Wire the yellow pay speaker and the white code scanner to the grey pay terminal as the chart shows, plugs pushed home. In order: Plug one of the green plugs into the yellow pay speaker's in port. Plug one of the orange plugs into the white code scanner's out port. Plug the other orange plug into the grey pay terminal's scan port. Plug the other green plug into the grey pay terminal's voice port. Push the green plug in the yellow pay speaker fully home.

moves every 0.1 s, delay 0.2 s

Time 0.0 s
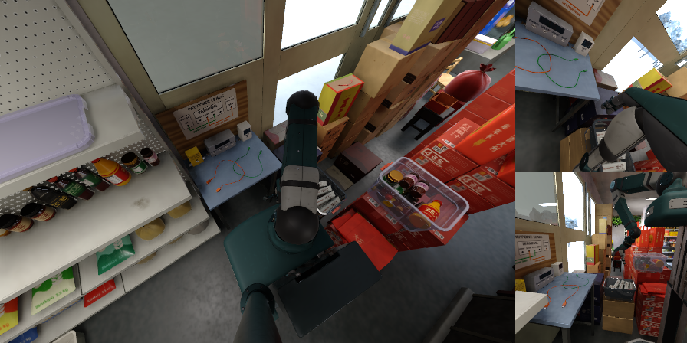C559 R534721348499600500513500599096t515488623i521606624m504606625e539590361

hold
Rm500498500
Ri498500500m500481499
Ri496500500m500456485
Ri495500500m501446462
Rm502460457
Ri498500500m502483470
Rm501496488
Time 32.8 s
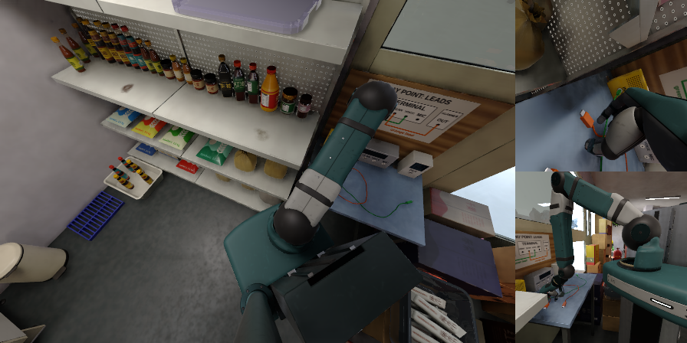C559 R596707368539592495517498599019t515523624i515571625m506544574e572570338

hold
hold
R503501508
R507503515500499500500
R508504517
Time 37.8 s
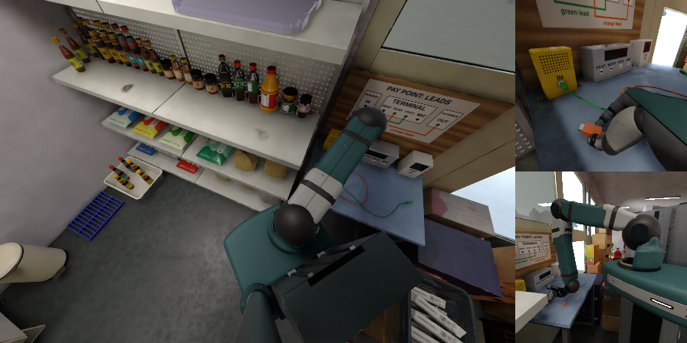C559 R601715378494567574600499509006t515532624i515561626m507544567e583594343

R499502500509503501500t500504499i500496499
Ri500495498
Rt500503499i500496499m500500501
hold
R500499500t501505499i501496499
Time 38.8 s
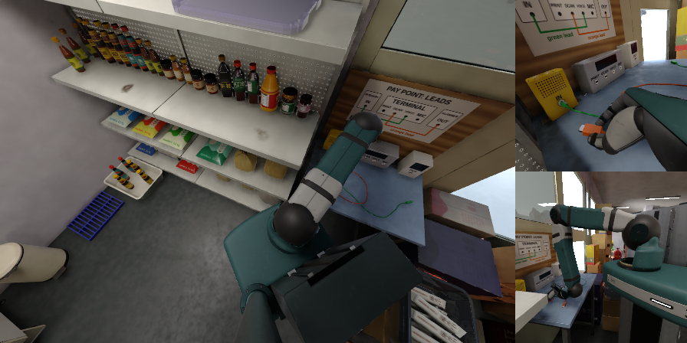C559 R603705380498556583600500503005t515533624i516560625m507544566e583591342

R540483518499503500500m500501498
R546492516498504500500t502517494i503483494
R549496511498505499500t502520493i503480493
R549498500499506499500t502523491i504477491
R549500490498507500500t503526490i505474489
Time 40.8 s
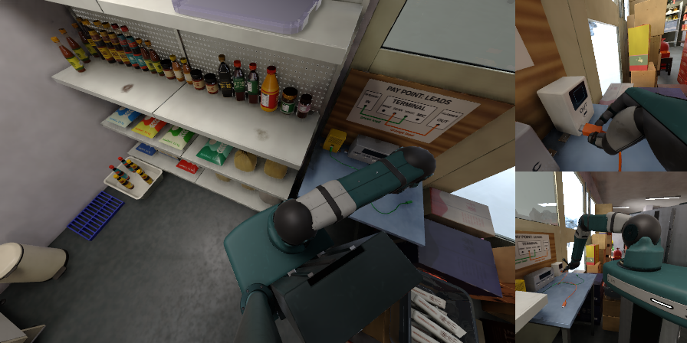C559 R702701359531564570592500460004t516534624i516560625m507545563e607601311

R524514502499500500500
R512510504
hold
Rt503529488i506472487
R500500499t502522492i504479492m500500499
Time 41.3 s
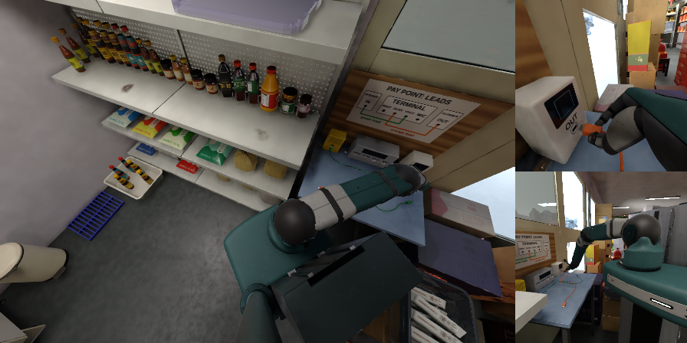C559 R713706359532565569591499459004t516534624i516560625m507545563e609615310

Rt501514495i502486495
Ri502486495
Rt501514496
hold
hold
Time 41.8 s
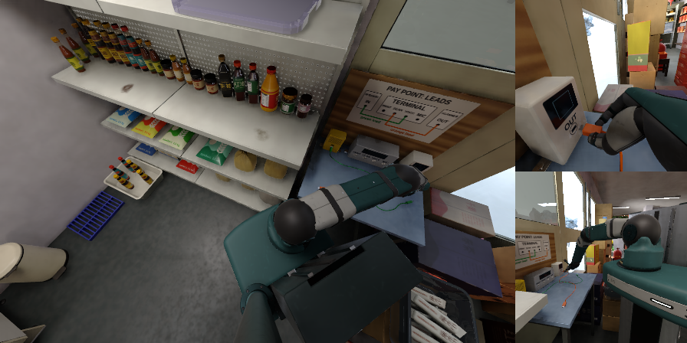C559 R713706358532565569591499459005t515533624i515560625m507545562e609615310

R501500501497498500500
R501499501494497500500
R502498502492495500500
R503499502491495501500
R502500502492495501500
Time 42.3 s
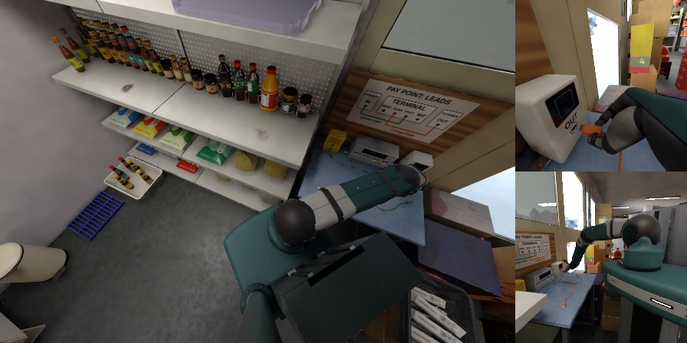C559 R714706359529570565593496463005t515533624i516560625m507545562e609615310

R501499501495497500500
R501499501497498500500
hold
R500500500500500500500
hold
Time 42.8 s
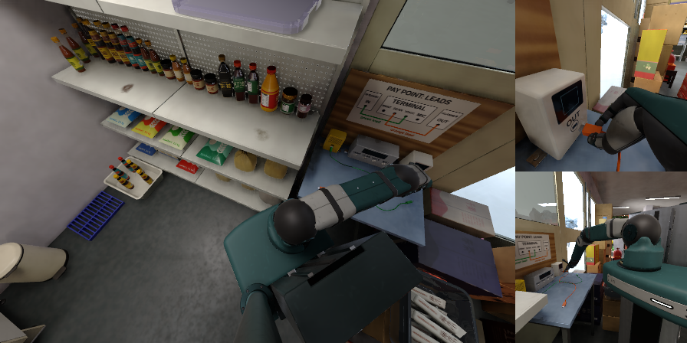C559 R715706359525576560595494469005t515533624i516560625m507545562e609615310

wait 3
R501499503501500502500
R502498506501501503500
R502499506
R501500504
R501499502500500500500
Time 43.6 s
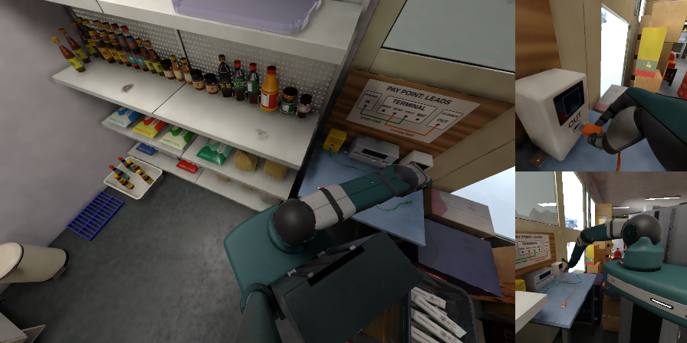C559 R715706361523576561595497468005t515533624i516560625m507545562e609617310

R500500501
R499499501
R498499501
R499500501500500500500
R500502500
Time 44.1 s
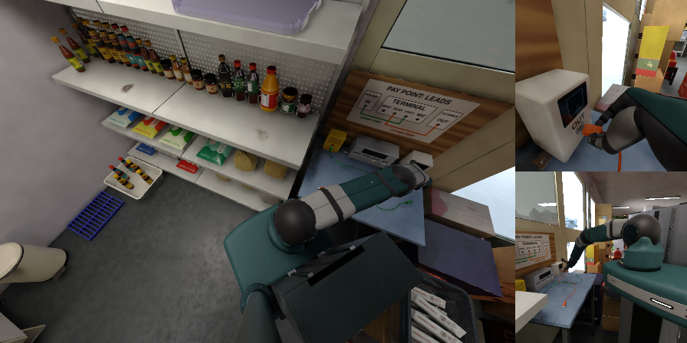C559 R715706362523576561595497468005t515533624i516560625m507545562e609617311

R501503500
R503501499
R503499499
R502497499
R500497500
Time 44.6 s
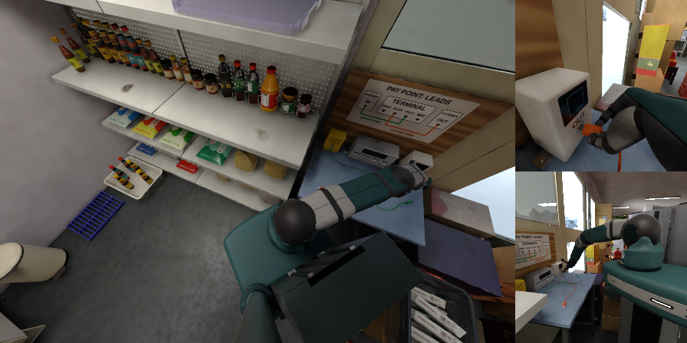C559 R716706362523576561595497468005t515533624i516560625m507545562e609618311

R499497501
R499500502
R500501503
R501501505
R501501506500499500500t502517494
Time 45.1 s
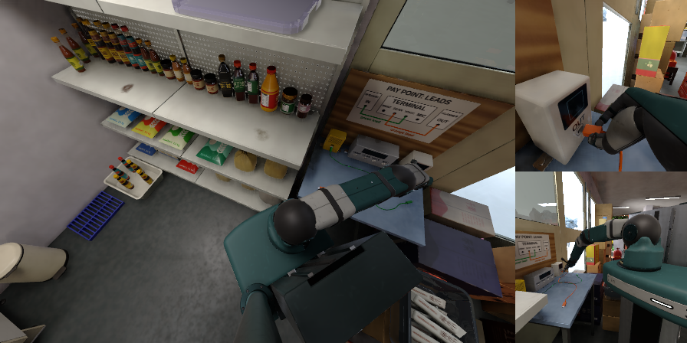C559 R716706362523576561595497468005t515533624i516560625m507545562e609618311

R500500505t503520492i503482493
Rt504522491i504479491
R500500504t505524490i505475489
Rt505526489i505472487
Rt506527488i506471487
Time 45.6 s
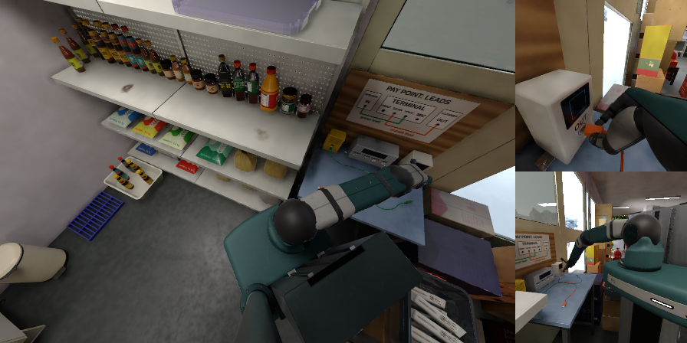C559 R716706363522576561595497468004t514535623i515561625m507545562e608619311

Rt504520492i504477491
R500501503t504515495i503483494
R499501504t503511497i502486496
R497501504t503509498i502489497
R496500505t503507498i501490497
